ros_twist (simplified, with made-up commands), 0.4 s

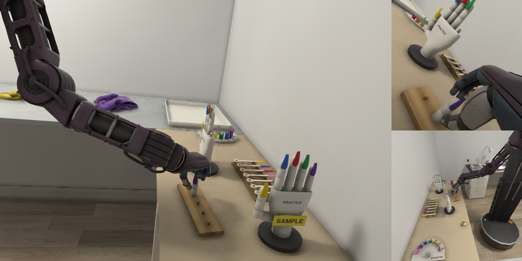R 68 -624 59, 28 -22 -93, 74 -57 35, 31, tips 13 17 105, 20 61 106, 5 61 105, -8 34 56, -18 33 50. Base. Camera -592 -642 424, 94 5 -33, 9 -99 12

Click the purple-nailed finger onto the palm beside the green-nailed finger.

twist: {linear: {x: 0.001, y: 0.000, z: -0.001}, angular: {x: 0.00, y: 0.00, z: 0.00}}
gripper: {position: 0.020}
thumb: {thumb_x: 0.000, thumb_y: 0.012, thumb_z: 0.000}
index: {index_x: 0.000, index_y: -0.017, index_z: 0.000}
middle: {middle_x: 0.001, middle_y: -0.015, middle_z: 0.000}
ring: {ring_x: 0.000, ring_y: 0.000, ring_z: 0.000}
little: {little_x: 0.000, little_y: 0.000, little_z: 0.000}
cmd_vel: {linear: {x: 0.000, y: 0.000}, angular: {z: 0.000}}
